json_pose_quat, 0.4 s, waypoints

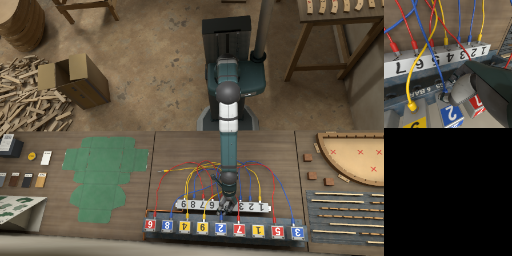R 759 -47 150, 74 -51 -43, 2 66 -75, 12, tips 15 28 124, 15 66 125, 7 43 73. Base. Camera 811 -19 1388, -37 -14 -92, -2 99 -14
{"arm": {"position": [0.759, -0.047, 0.150], "rotation": [0.374, -0.159, 0.831, -0.379], "gripper": 0.012, "thumb": [0.015, 0.028, 0.124], "index": [0.015, 0.066, 0.125], "middle": [0.007, 0.043, 0.073]}, "base": [0.000, 0.000, 0.000]}

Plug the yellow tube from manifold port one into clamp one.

{"arm": {"position": [0.757, -0.043, 0.155], "rotation": [0.371, -0.156, 0.834, -0.379], "middle": [0.007, 0.043, 0.074]}}
